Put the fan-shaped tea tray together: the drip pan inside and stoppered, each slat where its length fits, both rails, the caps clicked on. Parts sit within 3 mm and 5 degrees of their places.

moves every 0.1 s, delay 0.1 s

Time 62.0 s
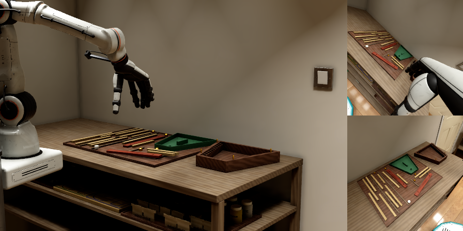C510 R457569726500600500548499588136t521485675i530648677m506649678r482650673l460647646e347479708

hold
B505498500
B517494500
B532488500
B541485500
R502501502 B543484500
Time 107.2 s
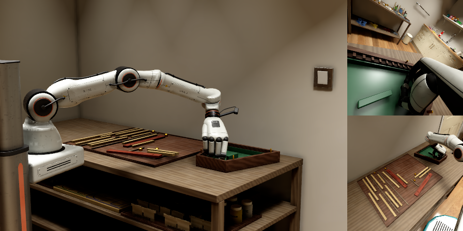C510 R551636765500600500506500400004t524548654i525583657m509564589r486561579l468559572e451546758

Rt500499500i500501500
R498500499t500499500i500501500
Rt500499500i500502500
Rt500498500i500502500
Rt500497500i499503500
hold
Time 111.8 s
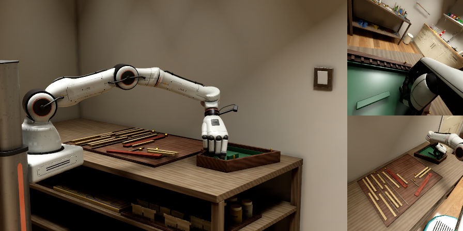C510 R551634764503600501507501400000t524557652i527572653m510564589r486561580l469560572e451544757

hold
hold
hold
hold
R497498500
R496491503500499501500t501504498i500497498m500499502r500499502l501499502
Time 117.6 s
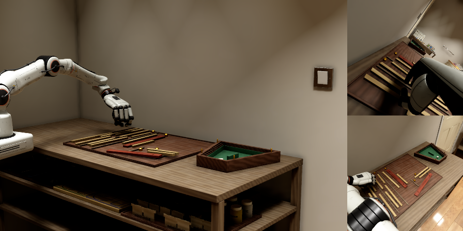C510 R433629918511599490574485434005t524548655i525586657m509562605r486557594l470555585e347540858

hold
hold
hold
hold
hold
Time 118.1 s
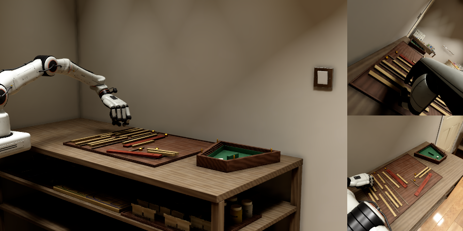C510 R430629921511599490574485434005t524548655i525586657m509562605r486557594l470555585e344540861

R499507498
R498514497
R498517496
R499513497501500499500
R499508498
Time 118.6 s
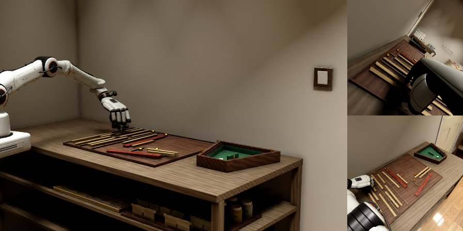C510 R429633921510599490574485434005t524548655i525586657m509562605r486557594l470555585e344541861

R499505499
hold
hold
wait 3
Rt500505500i501495500
hold
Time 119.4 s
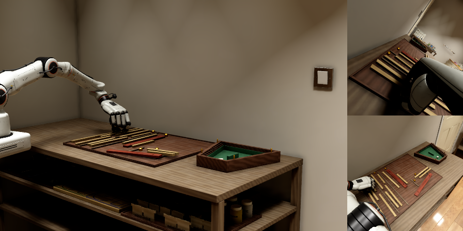C510 R429637920511599490574485434005t524548655i525586657m509562605r486557594l470555585e344542861

Ri501495500
Rt500503500i500495500
Rt500499499i500499499
Rt500501498i500497497m500500498r500501498l500500498
Rt501504498i501495497m500499495r500500496l501501496
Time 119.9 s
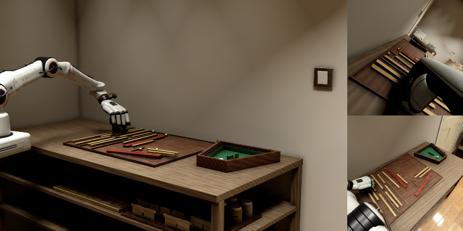C510 R429637920511599490574485434000t524551655i526581657m509562605r486557594l470555585e344542861

Rt501504498i501496498r500500496
Rt501505498m500500495r500500496l501501496
Ri501495498m500500495r500500496l501501496
Rr500500496
Rm500500496r499501496l500501497
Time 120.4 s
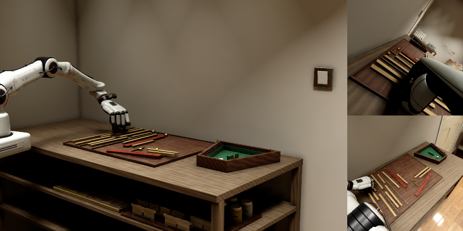C510 R429637920511599490574485434000t524551654i526580657m509562597r486557587l470557578e344542861

Rm500500496r499501496l500501497
R500497499
R500494499m500501496r500501496l500501497
R501487498500499500500
R504479496500497500500
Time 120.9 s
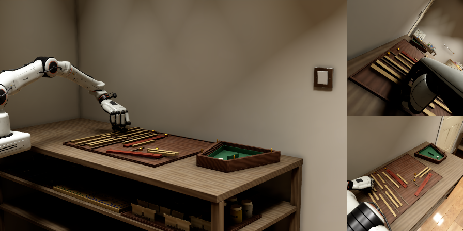C510 R429636920511599490574485434000t524551654i526580657m509562591r486558582l469559574e344541861

R509473493500494500500m500502498r500502498l500501499
R516472488500490500500
R521473485500487500500
R524475484500486500500
R524479484500485500500
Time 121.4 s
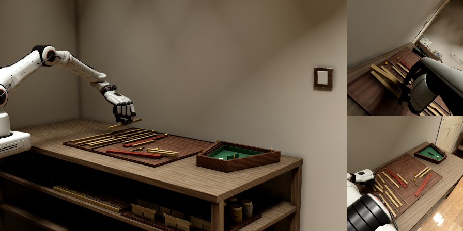C510 R437622915513599492584485448000t524551654i526580657m509565589r486560579l469560572e344527854

R524484484500485500500
R523490484500486499500
R522495484500486499500
R522498484501486499500
R523498484501486499500
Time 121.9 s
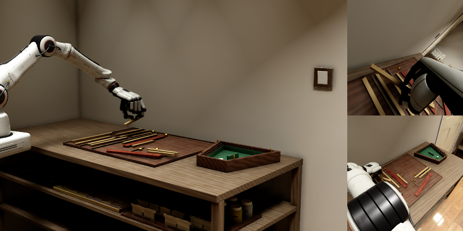C510 R449616908514599495595485471000t524551654i526580657m509565589r486560579l469560572e347515844

R523499484501486500500
R523499485501485500500
R523499484501485499500
R523499483501485499500
R523499484501486499500
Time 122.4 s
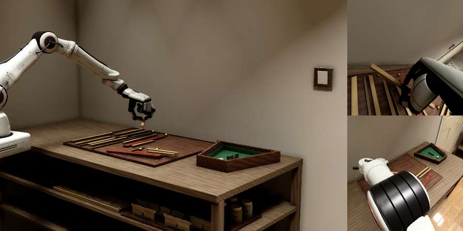C510 R462616900515599499599485498000t524551654i526580657m509565589r486560579l469560572e351510834

R523500485501486500500
R521499486501487500500
R518498488501490499500
R513499491501492499500
R511499492500493500500
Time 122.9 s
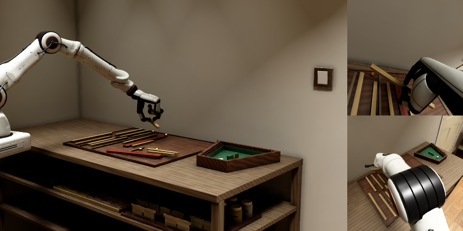C510 R475616892516599504596484524000t524551654i526580657m509565589r486560579l469560572e357510826

R510499493500494500500
R508498494501495499500
R506499495501496499500
R506498495501496500500
R506498495501496500500
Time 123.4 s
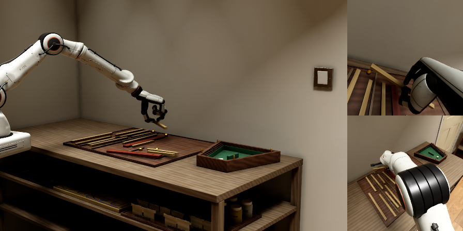C510 R480616889515599505593484534000t524551654i526580657m509565589r486560579l469560572e361512823

R505499495500497500500
R504499496500497500500
R504499497500497500500
R505498496501497499500
R505498496501497499500
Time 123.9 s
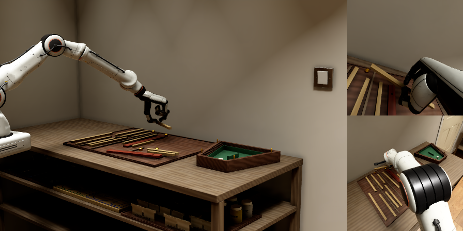C510 R483617887515599506590484540000t524551654i526580657m509565589r486560579l469560572e363513821

R504498496500497500500
R504499496500497500500
R504499496500497500500
R504499496500497500500
R504498496501497500500
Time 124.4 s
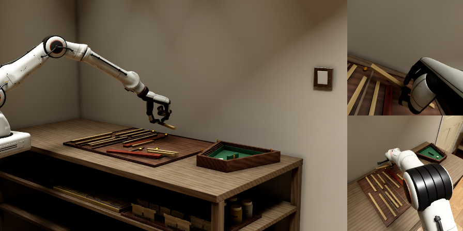C510 R486616885515599507588484545000t524551654i526580657m509565589r486560579l469560572e365515820

R505499495501496500500
R506499495500496500500
R506498496500496500500
R506498495501495499500
R507499493501495499500
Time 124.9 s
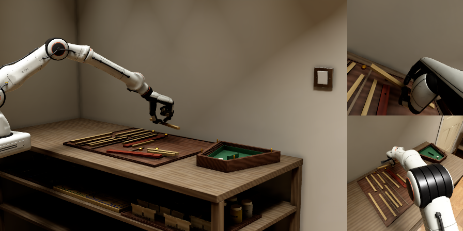C510 R489616883514599509584484552000t524551654i526580657m509565589r486560579l469560572e368517818

R509499493500495500500
R509498494500494500500
R511499492501492500500
R513498490501491500500
R515499489501491500500
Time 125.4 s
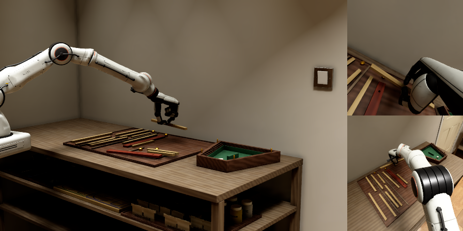C510 R494616880513599510578483560000t524551654i526580657m509565589r486560579l469560572e373522815

R517499489501490500500
R516499490501490500500
R512498492501493499500
R506498494501496499500
hold
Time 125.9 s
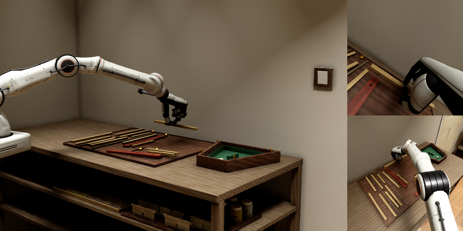C510 R503616875511598513566483573000t524551654i526580657m509565589r486560579l469560572e381536811

R499499499500500500500
hold
hold
B499498500
B498491500
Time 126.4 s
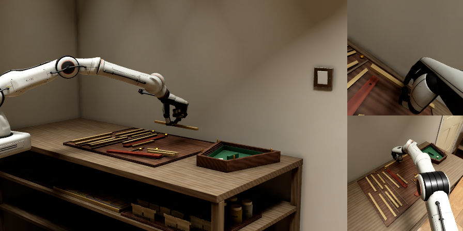C510 R504617874511598513565483574000t524551654i526580657m509565589r486560579l469560572e381537811

B496482500
B495473500
B493465500
B491457500
B489450501
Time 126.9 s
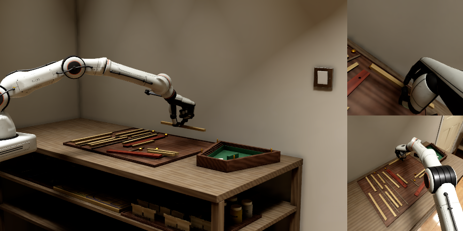C510 R512616867512598513565483574000t524551654i526580657m509565589r486560579l469560572e390537803

B488444501
B488440500
B487437500
B486433500
B486433500
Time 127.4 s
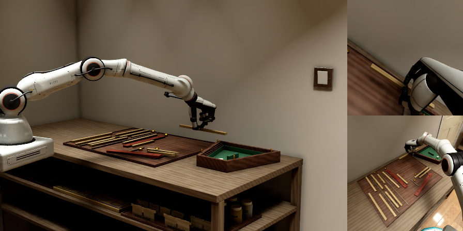C510 R539617844511598513565483574000t524551654i526580657m509565589r486560579l469560572e414537783

B486433500
B486435501
B487438501
B488442500
B489448500
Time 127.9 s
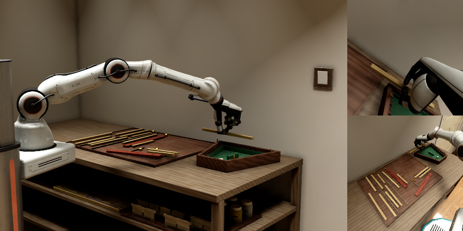C510 R564617823511598513565483574000t524551654i526580657m509565589r486560579l469560572e442537759

B491455500
B492462500
B494469500
R498498500 B495478500
B497487500
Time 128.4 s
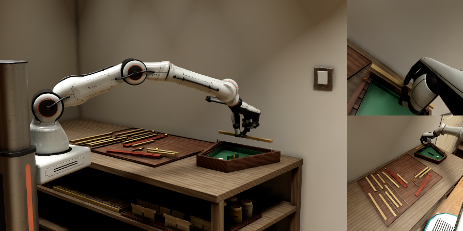C510 R583616806511598513565483574000t524551654i526580657m509565589r486560579l469560572e460537743

hold
hold
hold
hold
hold
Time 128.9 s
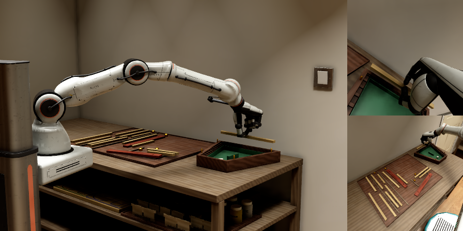C510 R584616805511598513565483574000t524551654i526580657m509565589r486560579l469560572e462537741

hold
hold
R498501497
R497505494
R497509495
R497512498
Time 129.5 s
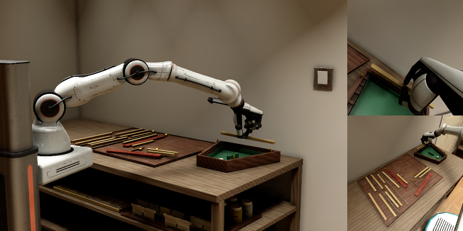C510 R584618804511598513565483574000t524551654i526580657m509565589r486560579l469560572e462536740

R498511499
R499507499
hold
hold
hold
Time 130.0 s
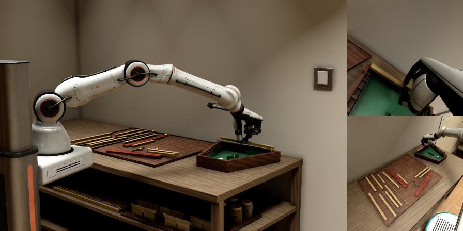C510 R584623803511598513565483574000t524551654i526580657m509565589r486560579l469560572e463538740

hold
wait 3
R497498501
hold
hold
hold
